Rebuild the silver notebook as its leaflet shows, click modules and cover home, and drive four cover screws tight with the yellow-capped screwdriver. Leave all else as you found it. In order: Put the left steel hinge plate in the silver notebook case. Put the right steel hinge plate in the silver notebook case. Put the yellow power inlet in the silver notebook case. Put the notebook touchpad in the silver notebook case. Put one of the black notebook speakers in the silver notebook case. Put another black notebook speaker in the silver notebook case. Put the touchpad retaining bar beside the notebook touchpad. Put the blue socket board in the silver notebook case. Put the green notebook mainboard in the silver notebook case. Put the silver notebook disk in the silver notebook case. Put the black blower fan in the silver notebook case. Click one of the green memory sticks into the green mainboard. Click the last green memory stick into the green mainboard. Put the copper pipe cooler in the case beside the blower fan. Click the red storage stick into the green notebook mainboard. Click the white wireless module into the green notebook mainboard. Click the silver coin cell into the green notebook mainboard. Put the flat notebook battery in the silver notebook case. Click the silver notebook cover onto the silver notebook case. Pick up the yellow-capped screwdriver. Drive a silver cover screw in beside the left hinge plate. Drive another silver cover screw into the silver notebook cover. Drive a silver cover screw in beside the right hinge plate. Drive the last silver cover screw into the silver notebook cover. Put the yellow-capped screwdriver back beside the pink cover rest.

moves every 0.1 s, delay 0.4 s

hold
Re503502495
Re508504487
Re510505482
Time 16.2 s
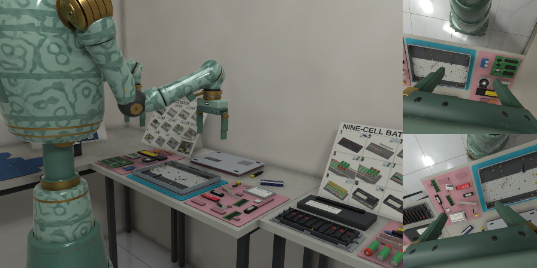C513 R509567542500600501433499574110e445535516 L431568592500600500433500575110e368517627

R500499499
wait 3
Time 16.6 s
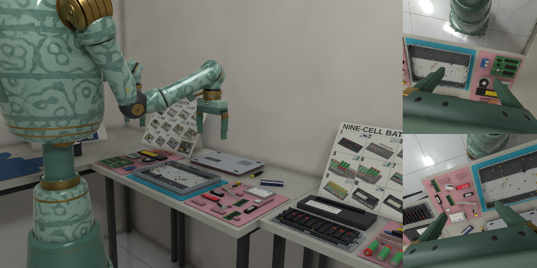C513 R509567542500600501433499574110e447536512 L431568592500600500433500574110e368517627

B502499501
B506496502
B512492504
L501500500 B517488506
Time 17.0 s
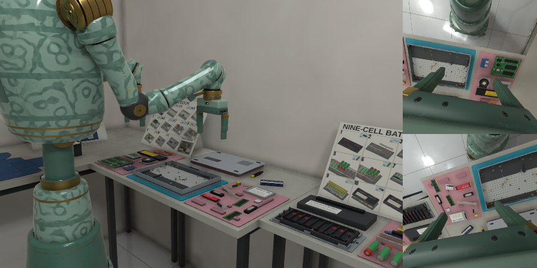C513 R509567542500600501433499574110e448536511 L431568592500600500433500574110e368517627

B522486508
B525484509
B527482510
B527482510
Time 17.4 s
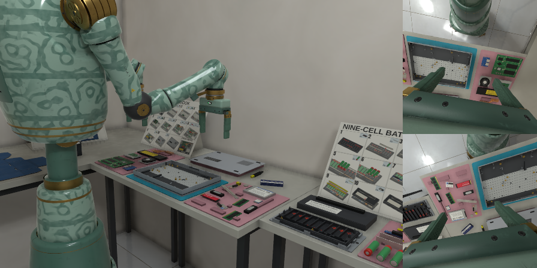C513 R514567544500600501432499573110e453536513 L435568593500600500432500574110e372517628

B525484509
B522485508
B517488506
B512492504
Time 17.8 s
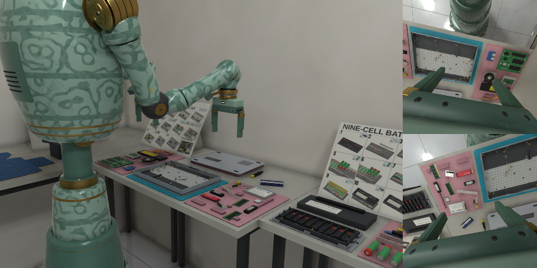C513 R528567551500600501430499571110e466536517 L448568597500600500430500572110e382517629

hold
hold
hold
hold
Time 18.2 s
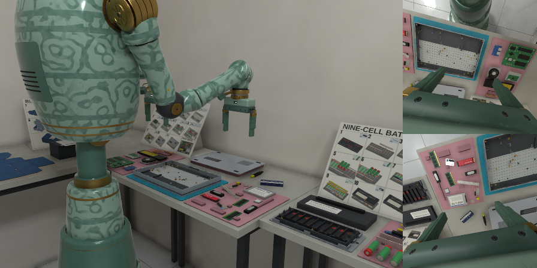C513 R535568554499600501429499570110e475536520 L454568599499600500429500570110e389517631

hold
hold
R500499500 L500499500
Re503505499 Le501502503
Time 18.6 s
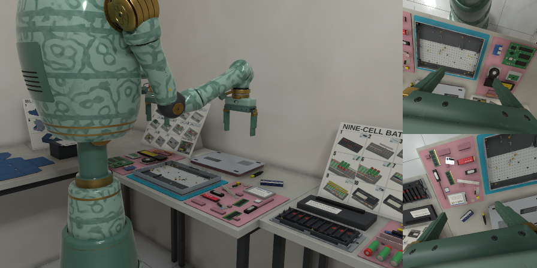C513 R535567554500600501429499570110e476536520 L454568599500600500429500570110e389517631

Re505509498 Le502504504
Re503510503 Le503506505
Re495506514 L500499500e503505505
R499500500e491503518 Le502504504
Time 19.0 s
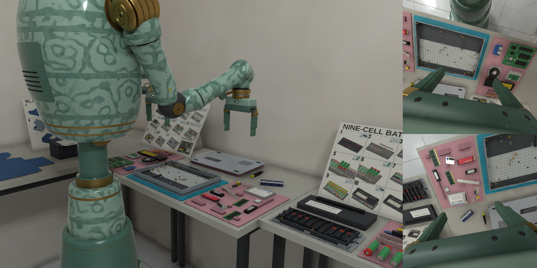C513 R535567554500600501429499570110e476537520 L454568599500600500429500571110e389517631

Re494501512
hold
hold
hold
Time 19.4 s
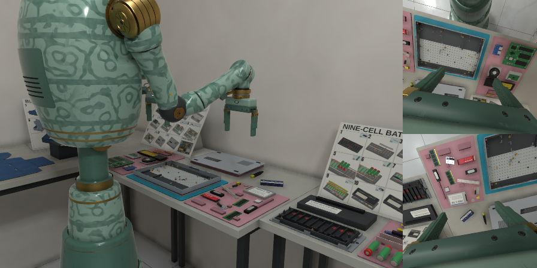C513 R535567554500600501429499570110e475540524 L454568599500600500429500570110e390520633

hold
hold
hold
R501501497498499499500
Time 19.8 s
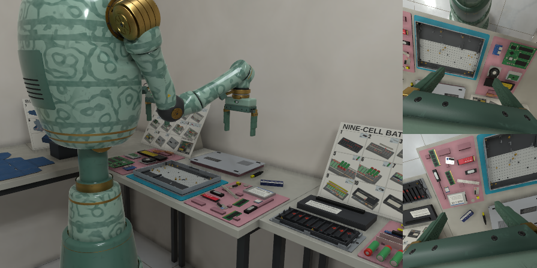C513 R535567554500600501429499570110e475540525 L454568599500600500429500570110e390520633

R502504492495497498500
R503506486492494497500
R504508481488492496500e497503497
R506509476485490496500e496503496
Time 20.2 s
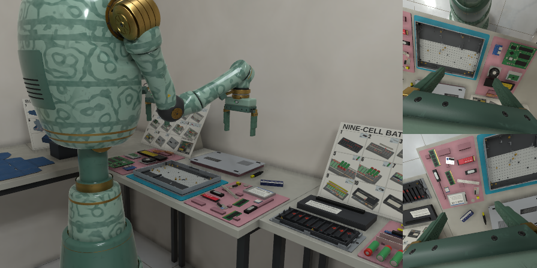C513 R535568553501600499428501569110e475540525 L454568599500600500429500570110e390520633

R508509472482487495500e496504493
R511508468478484494500e496506490
R513506465474482494500e495507488
R515502463471479494500e495507486
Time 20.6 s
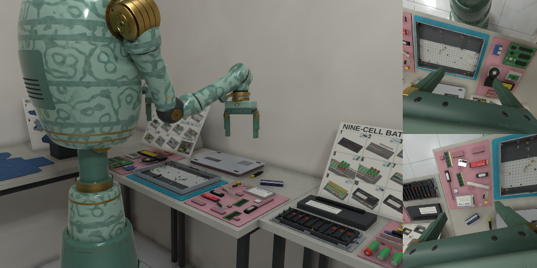C513 R537571545507598481420517558110e474542523 L454568599500600500429500570110e390520633

R517497464468476494500e493507484
R519493467465474494500e493508483
R521488473461472495500e492508482
R522484481458469497500e492508480
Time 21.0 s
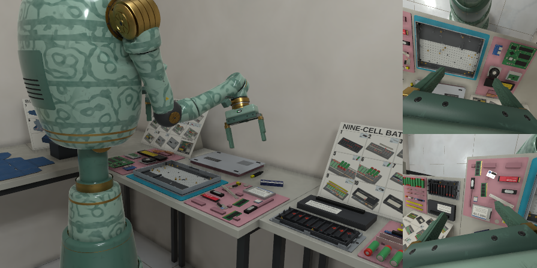C513 R543574530525583450411540522110e472544518 L454568599500600500429500570110e390520633

R522482492454466498500e490508478
R519482505451465498500e489507476
R514484521449463500500e490506475
R512487539446460503500e494505473
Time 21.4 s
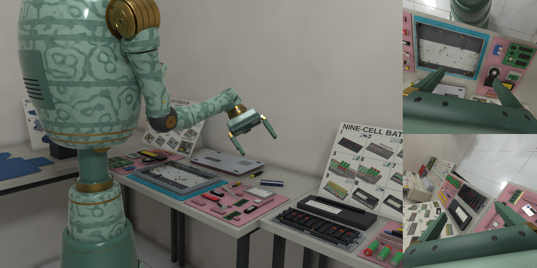C513 R551569520551550431415542467110e469547510 L454568599500600500429500570110e390520633

R512488554448461508500e504503474
R512487560453465511500e515501478
R509485561457469511500e522498481
R503485561458469508500e524497482 L500500500
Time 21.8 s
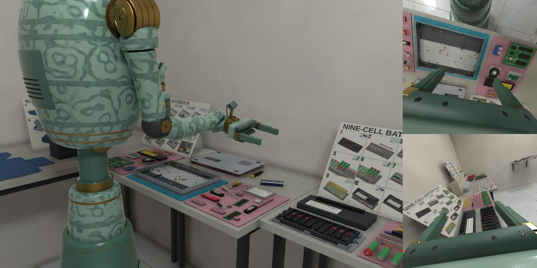C513 R559562531590501455456484412110e465550501 L454568599500600500429500570110e390520633

R494487562456468504500e525495481
R484488564454466498500e527493481
R476481567451462487500e534489480
R470468571448457472500e545482478
